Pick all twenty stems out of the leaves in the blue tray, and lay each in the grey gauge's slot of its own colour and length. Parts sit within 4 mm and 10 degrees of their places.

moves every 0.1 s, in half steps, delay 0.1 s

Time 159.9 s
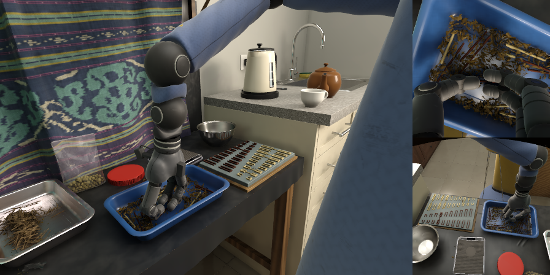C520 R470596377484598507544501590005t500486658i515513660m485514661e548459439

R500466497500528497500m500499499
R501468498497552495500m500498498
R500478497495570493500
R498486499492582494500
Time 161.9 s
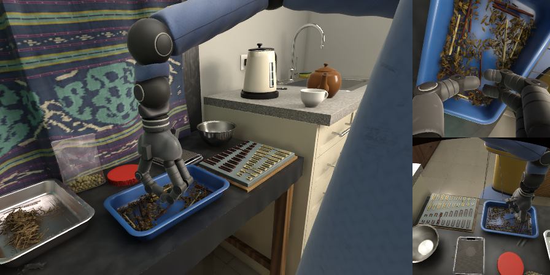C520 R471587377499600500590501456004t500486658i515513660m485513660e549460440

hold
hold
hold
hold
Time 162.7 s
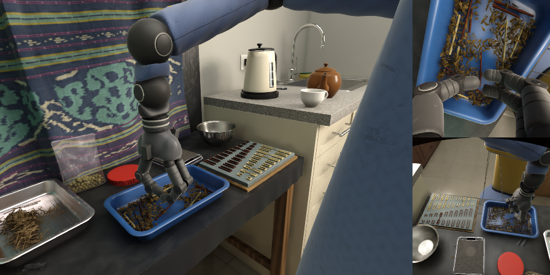C520 R471587377499600500590501456004t500486658i515513660m485513660e549460440

hold
hold
hold
hold
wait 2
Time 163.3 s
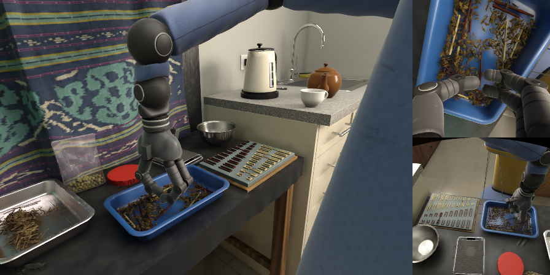C520 R471587377499600500590501456004t500486658i515513660m485513660e549460440

hold
R502508507
R506520515500498500500
R506536518500496500500
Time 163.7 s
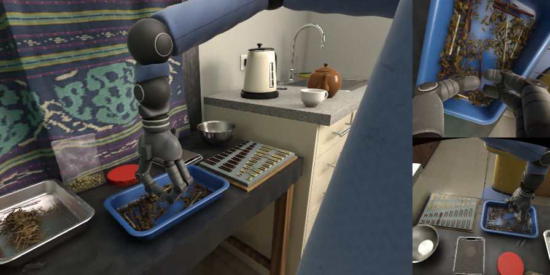C520 R471587378499600500590501456004t500486658i515513660m485513660e550460440

R506546515
R502540507
R502524501
R500510497
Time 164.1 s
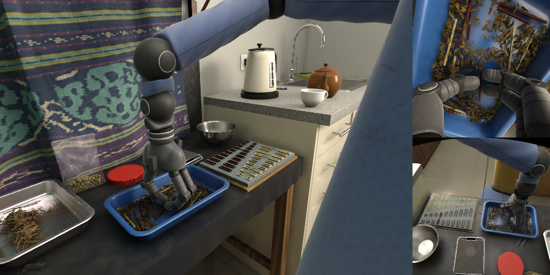C520 R472596381499600500590501457004t500486658i515513660m485513660e551466442

R500504497
hold
Rt500504500i500496500m500496500
Ri500495500m500495500
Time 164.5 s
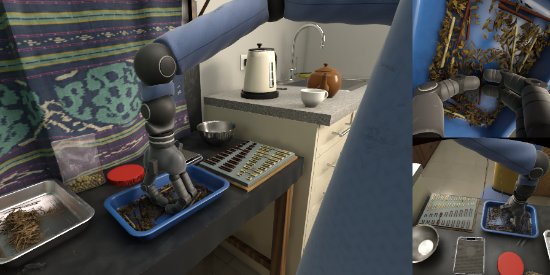C520 R473597381499600500590501457004t500486658i515513660m485513660e550468442

Rt500504500m500495500
Rt500504500i500495500m500495500
Rt500499500i500500501m500499500
Rt500501499i500499499m500499499
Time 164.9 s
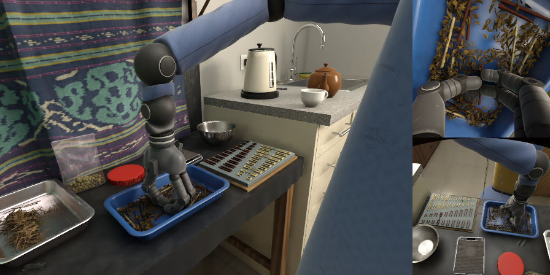C520 R473597381499600500590501457000t500489659i515509660m485508660e550467442

Rt500503498i500497498m500497498
Rt500504497m500497498
hold
hold
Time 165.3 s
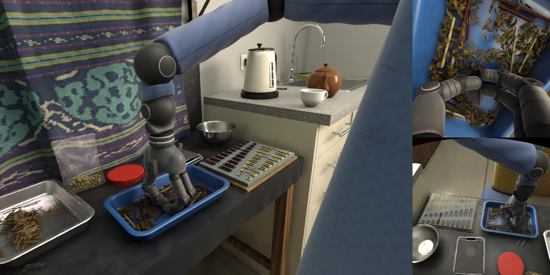C520 R473597381499600500590501457000t500489659i515508660m485508660e550467442

Rt500504498
R500496497
R500482497
R502462501502498501500t500503499i500498499m500498499
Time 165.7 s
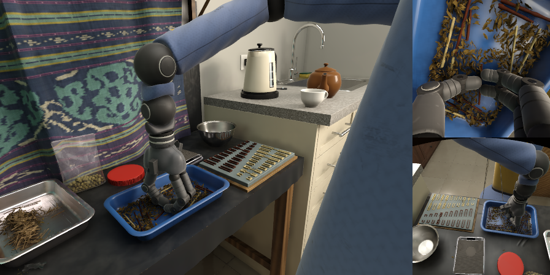C520 R473597381499600500590501457000t500489659i515508660m485508660e550467442

R509442517503490500500t500502499e525454504
R523432539501480498500e545442510
R544444567501462498500e574446522
R558466594501448498500e593458530
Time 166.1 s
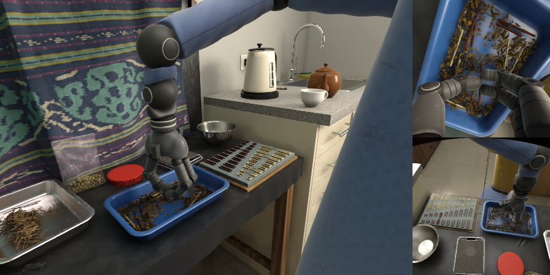C520 R475587385499600501593501464000t500489659i515508660m485508660e556459443

R567482609501442498500e602468532
R569486610504440498500
R568492607504440498500
R567498606503440500500
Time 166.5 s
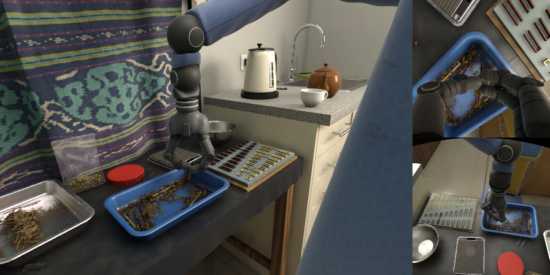C520 R488582407499600502600501504000t500489659i515508660m485508660e577450449

R567504609504440501500e602488519
R567508609504440501500e596490514
R563510601504444501500e585498511
R556510590504450501500e577502509
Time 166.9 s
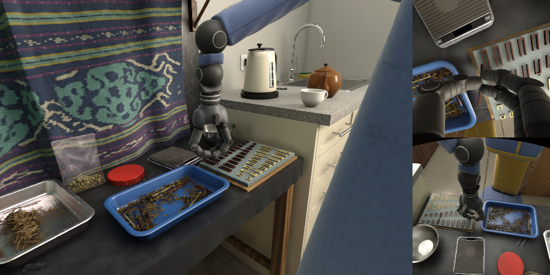C520 R503583430497600503589501546000t500489659i515508660m485508660e598447453

R544510567503462500500e558504507
R527506544503476500500
R512500520503488500500
hold
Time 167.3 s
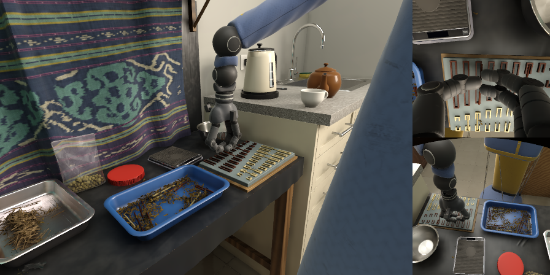C520 R512585446495600504572501569000t500489659i515508660m485508660e610447455

hold
hold
R498498499500500500500
hold
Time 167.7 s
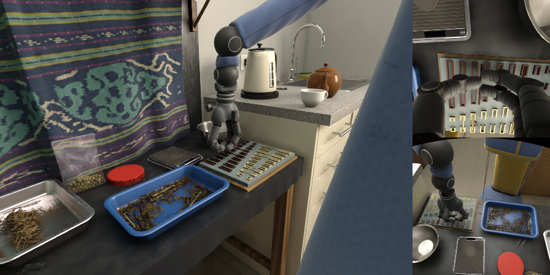C520 R513585447495600504571500570000t500489659i515508660m485508660e611447455

hold
hold
hold
hold
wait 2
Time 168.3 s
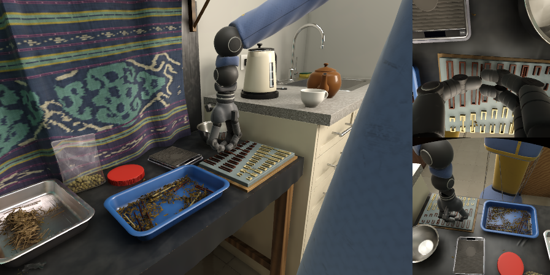C520 R513585447495600504571500570000t500489659i515508660m485508660e611447455

hold
hold
hold
hold
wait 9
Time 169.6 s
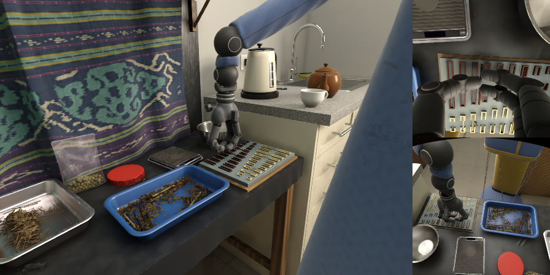C520 R513585447495600504571500570000t500489659i515508660m485508660e611447455

hold
hold
hold
hold
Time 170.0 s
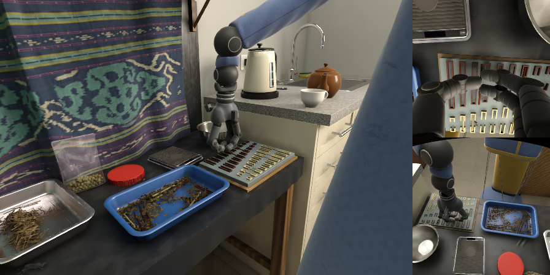C520 R513585447495600504571500570000t500489659i515508660m485508660e611447455

R506502502
R513508506
R516516505
R513522503
